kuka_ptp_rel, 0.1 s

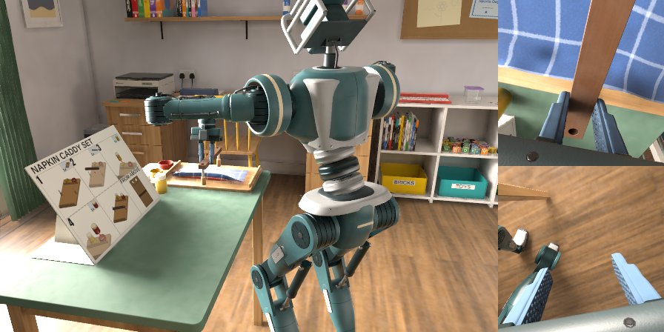R joints 95 52 -96 117 -88 87 26, 403 -201 152, 0 0 -100, 63 -78 0, 70. L joints 85 57 -94 111 88 -96 15, 384 277 99, -18 15 -97, -64 -76 0, 27. Torso joints 344. Base. Camera -971 804 611, 83 -43 -35, -47 -88 -1

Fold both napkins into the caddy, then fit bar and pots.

L: PTP_REL {A1 -0.32, A2 -0.03, A3 -0.12, A4 -0.16, A5 -0.31, A6 0.30, A7 -0.10}
L: GRIP(0.0)
